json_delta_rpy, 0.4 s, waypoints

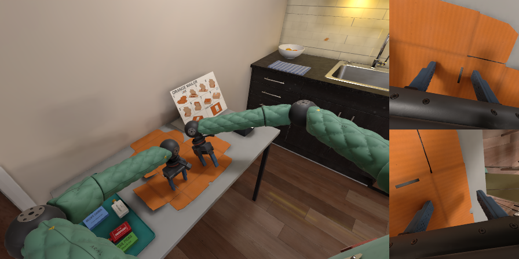R 758 -11 39, -50 -21 -84, -78 -32 54, 85. L 731 174 22, -16 -7 -98, -38 93 0, 70. Base. Camera 130 330 816, 73 -31 -61, -41 -91 -4

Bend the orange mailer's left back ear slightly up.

{"right": {"position": {"x": -1.7, "y": -14.8, "z": 31.3}, "rotation": {"roll": 4.6, "pitch": -13.2, "yaw": -7.3}, "grip": 0.95}, "left": {"position": {"x": 0.6, "y": -0.2, "z": -0.4}}, "base": {"forward": 0.1, "left": 0.0, "turn_left": 0.0}}
